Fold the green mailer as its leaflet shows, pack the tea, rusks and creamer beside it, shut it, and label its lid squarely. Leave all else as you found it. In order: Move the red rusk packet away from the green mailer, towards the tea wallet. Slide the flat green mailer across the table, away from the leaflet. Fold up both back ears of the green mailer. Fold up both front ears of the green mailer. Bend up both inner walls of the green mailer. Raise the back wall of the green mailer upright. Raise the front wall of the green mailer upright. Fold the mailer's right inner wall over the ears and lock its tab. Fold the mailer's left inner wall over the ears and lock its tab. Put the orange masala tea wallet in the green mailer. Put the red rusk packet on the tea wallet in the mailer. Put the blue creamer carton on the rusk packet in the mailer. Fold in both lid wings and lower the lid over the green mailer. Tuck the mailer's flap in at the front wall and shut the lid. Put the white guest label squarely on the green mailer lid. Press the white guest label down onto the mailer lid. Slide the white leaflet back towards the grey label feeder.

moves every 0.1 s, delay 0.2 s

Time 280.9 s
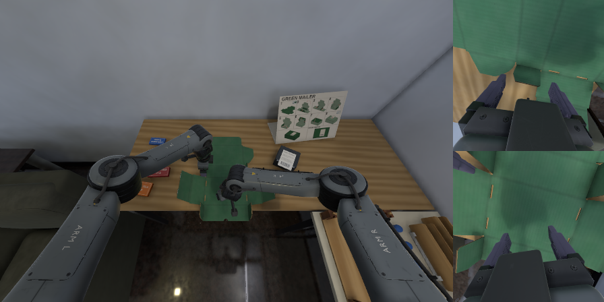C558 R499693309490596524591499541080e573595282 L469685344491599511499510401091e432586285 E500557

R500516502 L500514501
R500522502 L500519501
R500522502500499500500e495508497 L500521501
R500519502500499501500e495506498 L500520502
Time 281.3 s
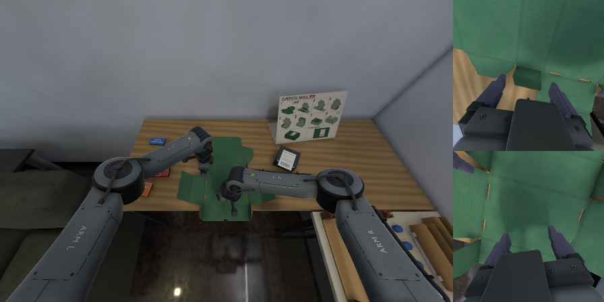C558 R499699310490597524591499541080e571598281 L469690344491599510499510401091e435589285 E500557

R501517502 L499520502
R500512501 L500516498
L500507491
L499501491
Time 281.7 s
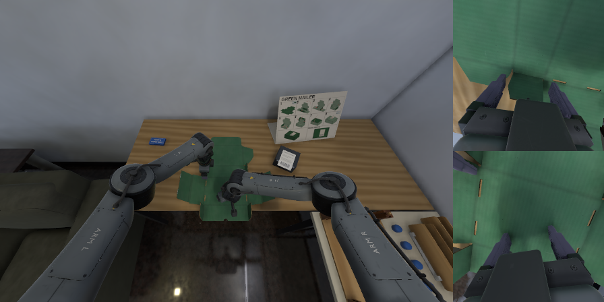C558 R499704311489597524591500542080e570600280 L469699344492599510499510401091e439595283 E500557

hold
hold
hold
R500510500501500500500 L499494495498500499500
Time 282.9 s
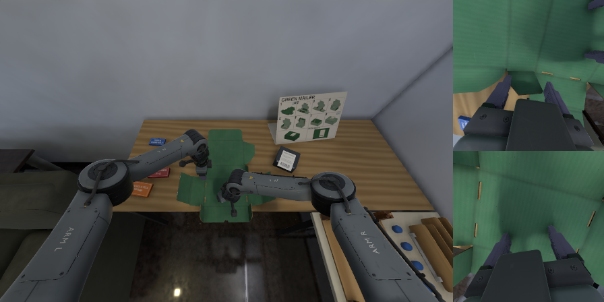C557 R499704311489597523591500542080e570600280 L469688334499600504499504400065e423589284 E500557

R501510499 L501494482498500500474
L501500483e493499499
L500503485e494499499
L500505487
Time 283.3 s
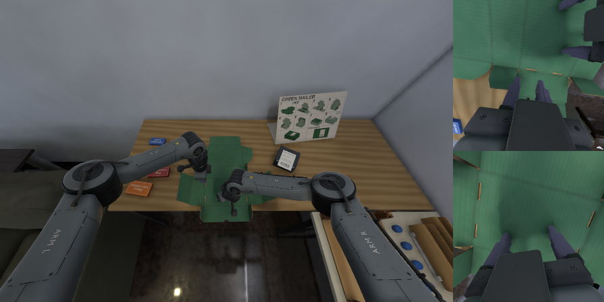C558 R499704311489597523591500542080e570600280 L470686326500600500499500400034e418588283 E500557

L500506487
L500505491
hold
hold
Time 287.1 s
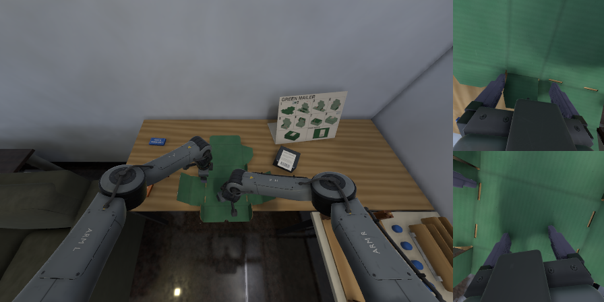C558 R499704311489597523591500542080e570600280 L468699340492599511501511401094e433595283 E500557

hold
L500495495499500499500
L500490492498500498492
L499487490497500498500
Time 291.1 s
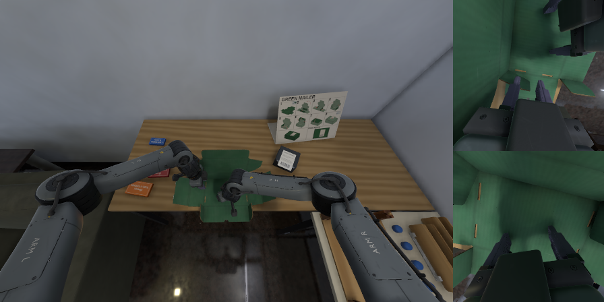C558 R499704311489597523591500542080e570600280 L469687320514599501501501400034e405591277 E500557

L500502496492500500500
L500501496491500499500
L500501495492500499500
L499502498495500500500
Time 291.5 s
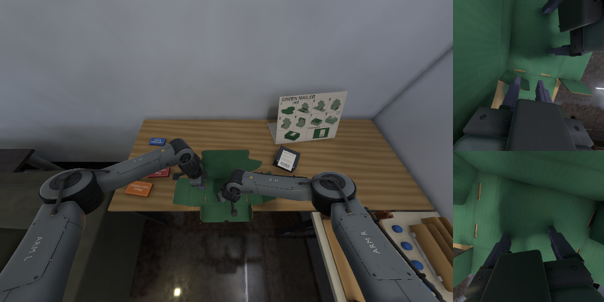C558 R499704311489597523591500542080e570600280 L469686319514599495501494400035e408591279 E500557

L500503501
L500502503
L500503504499500500500
L500504499
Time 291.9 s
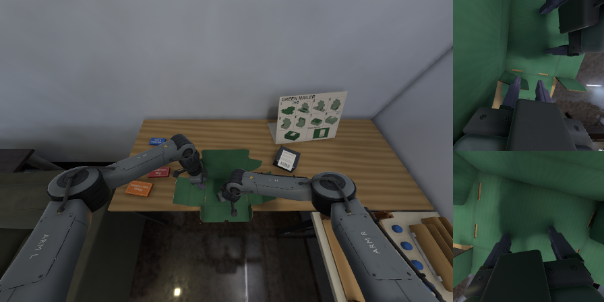C558 R499704311489597523591500542080e570600280 L469686320514598489501489401034e411590280 E500557

L500505494e499499500
L500505492
L500504492
L500503496
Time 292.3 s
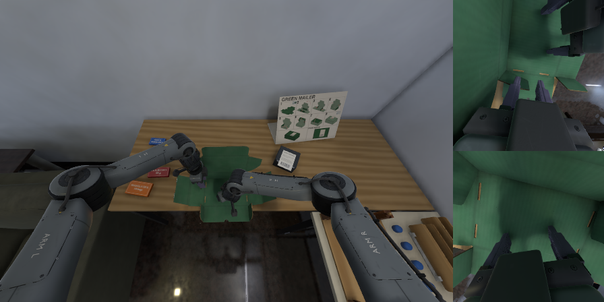C558 R499704311489597523591500542080e570600280 L469686320514598489501489401034e410590280 E500557

L500502500
L500502503
L500502504
L500503500
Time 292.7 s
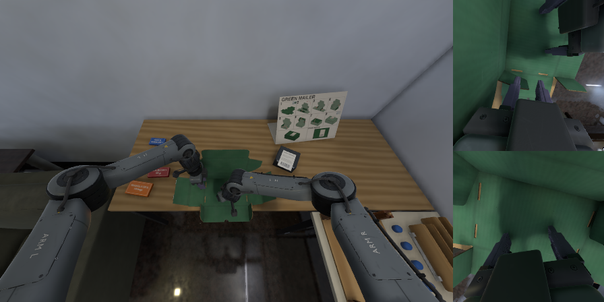C558 R499704311489597523591500542080e570600280 L469686320514598489501489401034e411590280 E500557

L500505495
L500505493
L500504492
hold
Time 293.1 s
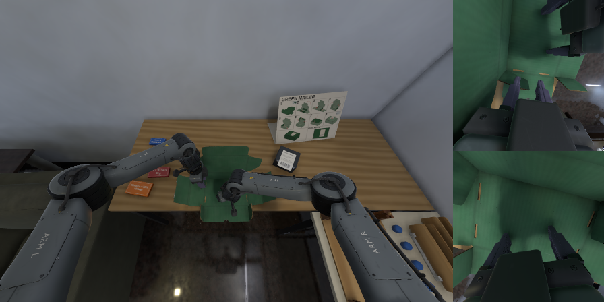C558 R499704311489597523591500542080e570600280 L469686320514598489501489401034e411590280 E500557

L500503496
hold
hold
L499502504505500500527
L498500511511500500538
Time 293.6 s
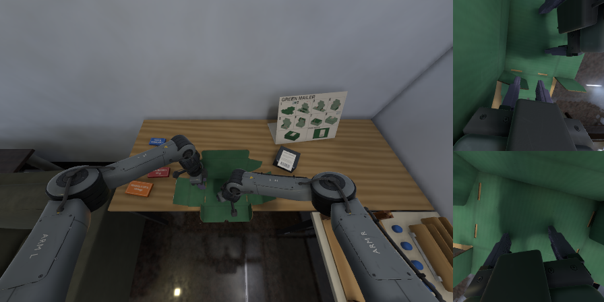C558 R499704311489597523591500542080e570600280 L469686319514598489501489401035e410590280 E500557

L498499513508500500500
L499499512503500500540
L501499513501500500540
L500501514500500500540
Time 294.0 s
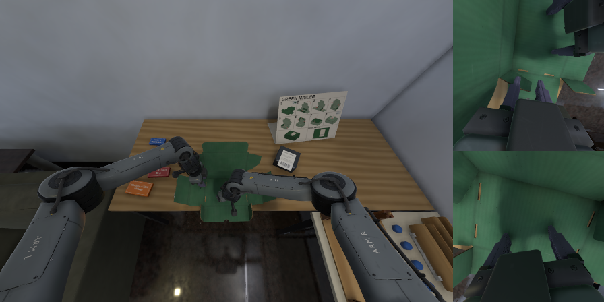C558 R499704311489597523591500542080e570600280 L469685323514599500501500400034e407589279 E500557

L500503514500500500540
L500504513499500499508
L500502512499500499500
L499496512
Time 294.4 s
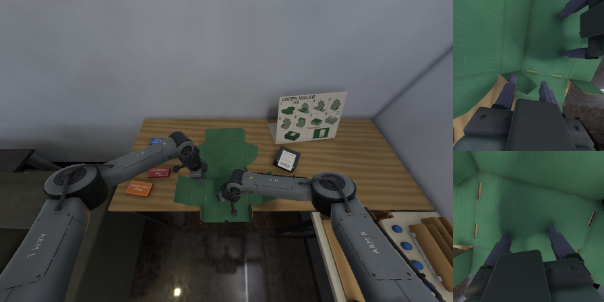C558 R499704311489597523591500542080e570600280 L469684330514599501501501400064e412589281 E500557

L494483511
L490475509
L491482506
hold
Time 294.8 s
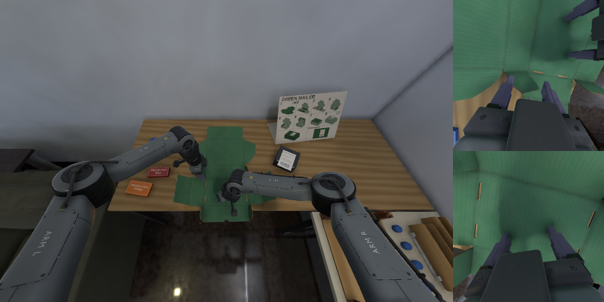C558 R499704311489597524591500542080e570600280 L467679335515599500502500400050e413585282 E500557

hold
hold
L485509499503500503460
L473519499506500505460
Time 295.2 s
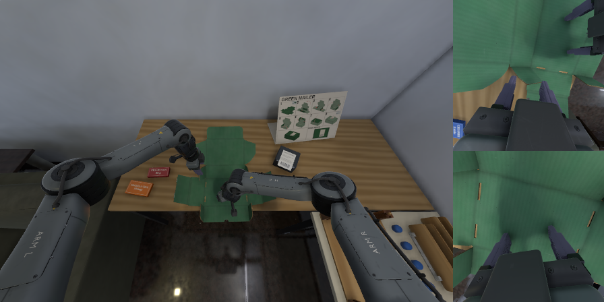C558 R499704311489597524591500542080e570600280 L466677336515599500502500400050e412584282 E500557

L477528498505500504460
L491531498
L503525497501501499464e504510499
L511515496501500497500
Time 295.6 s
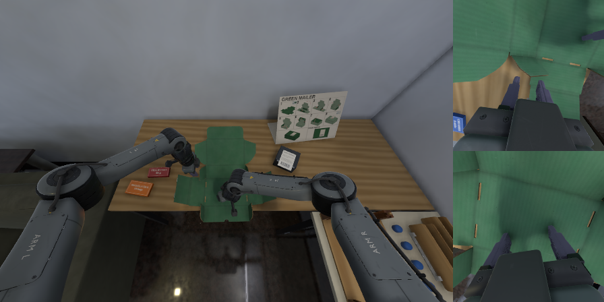C558 R499704311489597524591500542080e570600280 L458687336509599506501506400022e408589280 E500557

L518503495500500495500
L522496495500501494500
L523496499500501493500
L523500502500500493500
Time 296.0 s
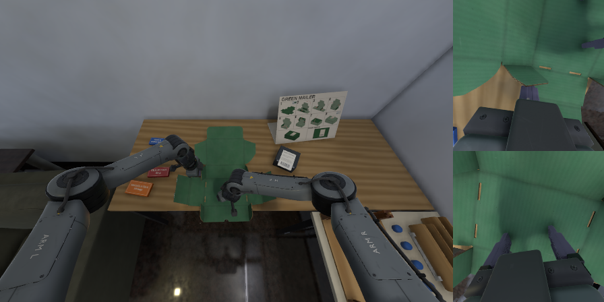C558 R499704311489597524591500542080e570600280 L465690335516598507501507400000e409591279 E500557

L522505506500500494500
L521510510500500495500
L518514512501500496500
L515518511500500497500
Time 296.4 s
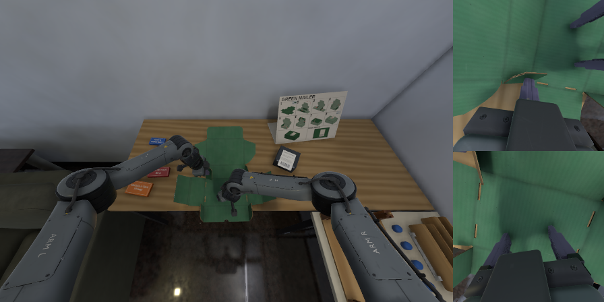C558 R499704311489597524591500542080e570600280 L475692337525597507501507400000e415594280 E500557

L510519510
L506517507
L503512504
L501507501
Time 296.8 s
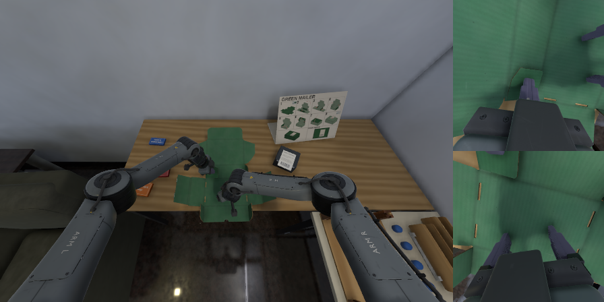C558 R499704311489597523591500542080e570600280 L480699342528596507501506400000e426599281 E500557

hold
L499502499
hold
hold
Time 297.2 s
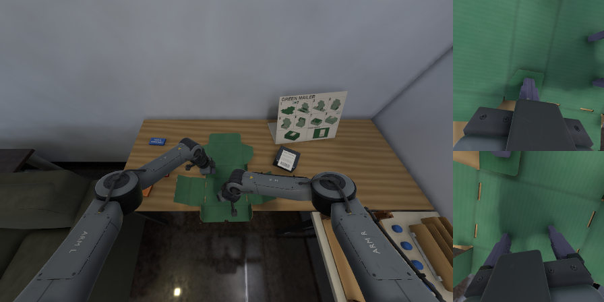C558 R499704311489597524591500542080e570600280 L480701343528596507501507400000e428599281 E500557

hold
hold
L499502499
L499502498
L496492495
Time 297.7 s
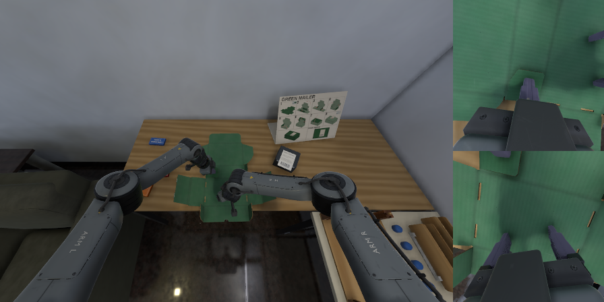C558 R499704311489597524591500542080e570600280 L480701343528596507501507400000e428600281 E500557

L492480492500501500500
L486476490500501502500
L482479487500500504514
L479485487500499505500e476487498
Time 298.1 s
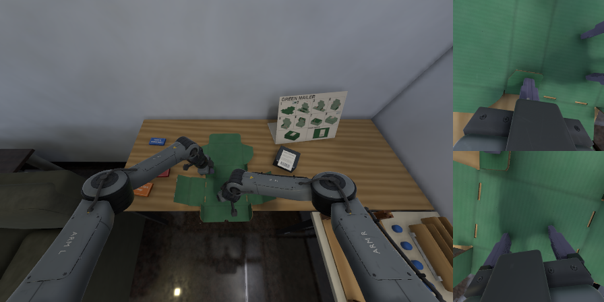C558 R499704311489597524591500542080e570600280 L477694340526596507501507400000e419596281 E500557

L477489490500499505537e481486499
L479485493499500507500e489485501
L482478495498500509540
L489474497498500509531
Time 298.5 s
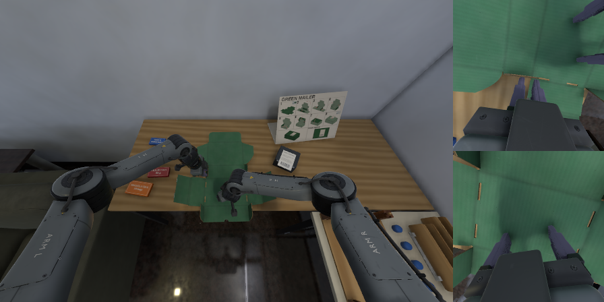C558 R499704311489597524591500542080e570600280 L467688336518598507501507400032e410590280 E500557

L494475497499499509540
L502483499499499508528
L507492500499500507500
L510497500499500506500
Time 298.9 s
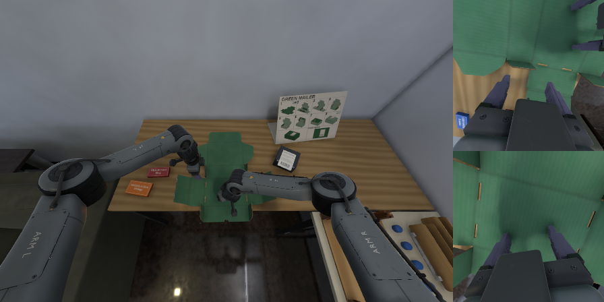C558 R499704311489597524591500542080e570600280 L465677335505600506501506400088e413583282 E500557

L509497501500500506500
L506499500
hold
hold
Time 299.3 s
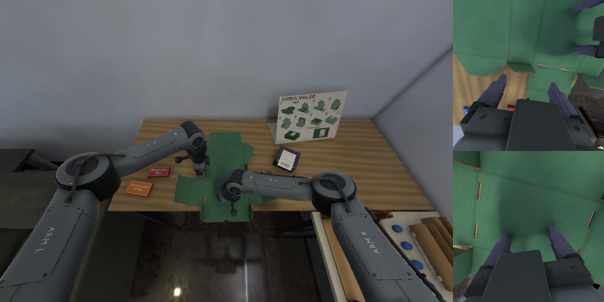C558 R499704311489597524591500542080e570600280 L469676335497600506501506400089e421582285 E500557

hold
L500513505500500501505
L499526510501499502500
L500530510502499502500
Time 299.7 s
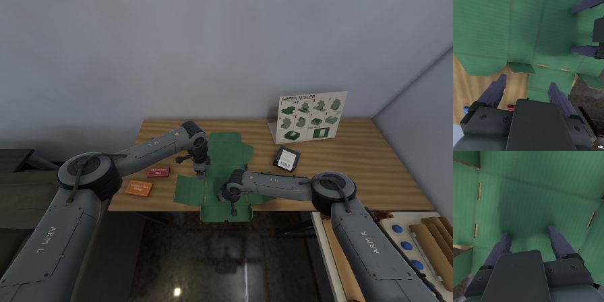C558 R499704311489597524591500542080e570600280 L468678336496600506501506400089e423583285 E500557

L499528509
L499526507501500501500
L499523503501500501497
L500514496
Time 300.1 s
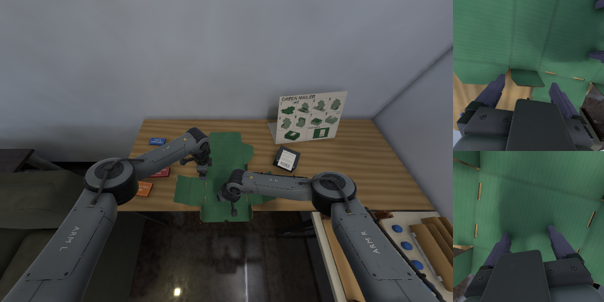C558 R499704311489597524591500542080e570600280 L468691341494600507501507400094e431590284 E500557

L500505490500500500492
L499496489499500499500
L500491487498501498500
L499488485497500497500
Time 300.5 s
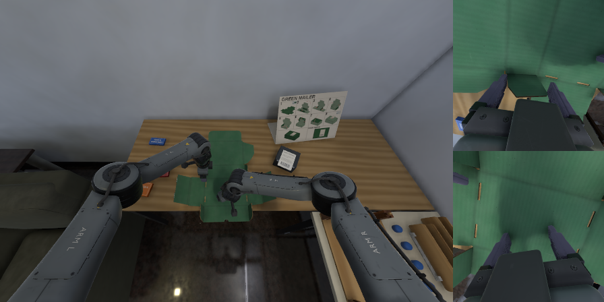C558 R499704311489597523591500542080e570600280 L469693338494600507501507400086e429592284 E500557

L499488484496500497500
L500493490
L500499495
hold
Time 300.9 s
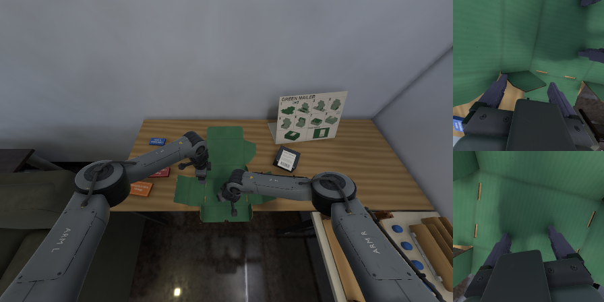C558 R499704311489597523591500542080e570600280 L469688333498600504501504400086e423589283 E500557

hold
L500497490498500498478
L501493482496500498460
L501493480496500499460e489494498
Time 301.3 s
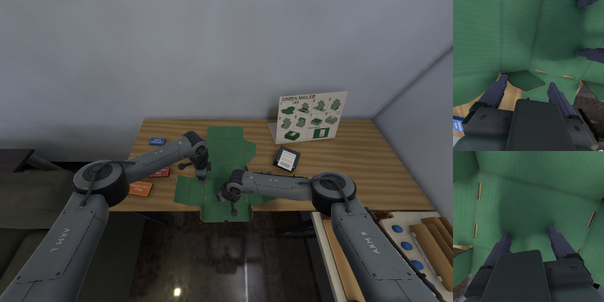C558 R499704311489597523591500542080e570600280 L469688332499600503501503400086e421589283 E500557

L502496481498500499460
L500500483499500500460
L500503484499500500468
L501506485
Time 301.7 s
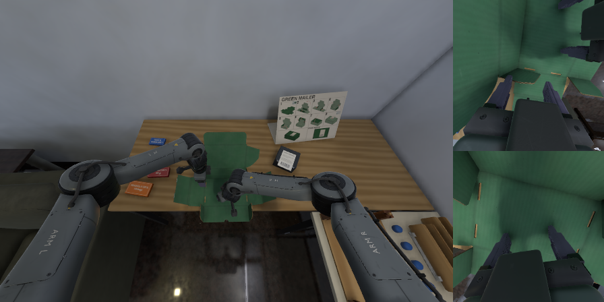C558 R499704311489597523591500542080e570600280 L469685325500600501501501400052e416588282 E500557

L500508486
L499507491
L499504496
hold
